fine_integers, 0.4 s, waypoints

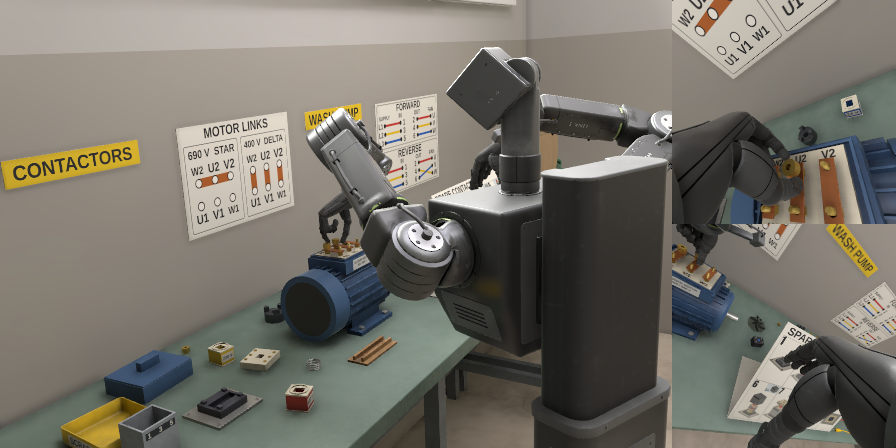R 382 -268 301, 0 0 -100, 100 0 0, 81, tips 13 -10 103, 18 89 104, 3 90 105, -11 90 102, -24 88 86. L 593 20 200, 1 0 -100, -63 -77 0, 12, tips 12 -22 104, 13 -57 105, 5 -36 62, -8 -33 55, -18 -33 49. Base. Camera -686 822 599, 82 -52 -23, -55 -84 -7
38201,-26766,30124,-22205,-22193,26,8060,1256,-1035,10329,1774,8899,10427,331,8962,10528,-1055,8991,10218,-2367,8785,8576,59293,1992,19971,29561,-10564,100,1232,1234,-2189,10414,1279,-5737,10524,547,-3623,6170,-799,-3332,5498,-1788,-3298,4950,0,0,0

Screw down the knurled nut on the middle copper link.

38195,-26605,30181,-22214,-22209,39,8060,1252,-1034,10329,1776,8898,10428,329,8962,10529,-1056,8989,10218,-2367,8784,8577,59236,1996,20148,29813,-9901,77,1248,1249,-2189,10415,1246,-5747,10510,542,-3631,6178,-800,-3334,5475,-1770,-3283,5029,-6,-9,-1
